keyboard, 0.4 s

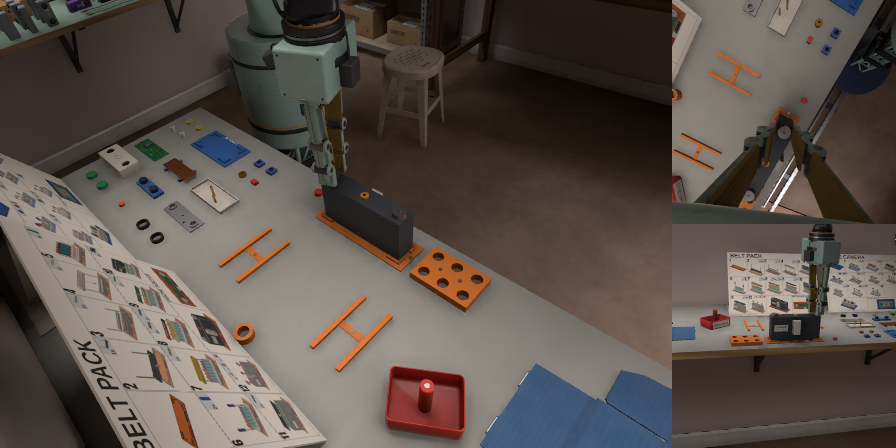R -54 482 628, 0 100 0, 40 0 92, 31. Base. Camera 606, -7 71 70, 100 9 0

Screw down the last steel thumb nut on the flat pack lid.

> w1 q35
